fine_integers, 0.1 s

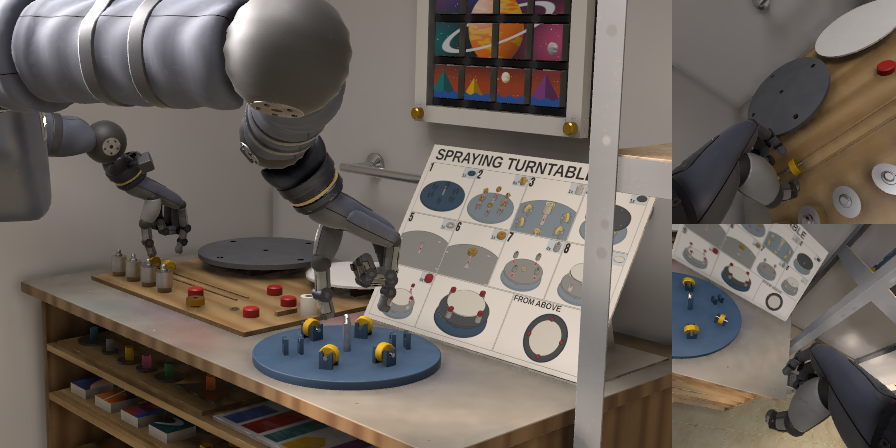R 450 -160 151, 0 0 -100, 99 14 0, 36, tips 15 12 124, 15 81 125, 6 44 74, -10 40 66, -21 39 60. L 366 628 58, 0 0 -100, -93 -38 0, 24, tips 15 -20 124, 15 -74 125, 6 -44 74, -10 -41 66, -22 -40 59. Base. Camera 61 -1266 461, 31 93 -18, 95 -31 1
45040,-16000,15130,-20599,-23702,-56,3575,1470,1183,12420,1508,8144,12503,623,4374,7419,-987,4005,6593,-2138,3939,5960,36638,62817,5775,-26075,17511,-75,2371,1474,-2023,12413,1507,-7423,12525,608,-4365,7396,-975,-4054,6636,-2182,-3958,5943,0,0,0

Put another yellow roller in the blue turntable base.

45055,-16000,15129,-20599,-23703,-54,3607,1472,1151,12421,1502,8164,12503,622,4374,7354,-991,4006,6600,-2114,3940,5969,36897,62955,5358,-26075,17510,-67,2341,1488,-2084,12416,1499,-7401,12521,605,-4377,7419,-977,-4053,6584,-2168,-3960,5952,-23,2,-4
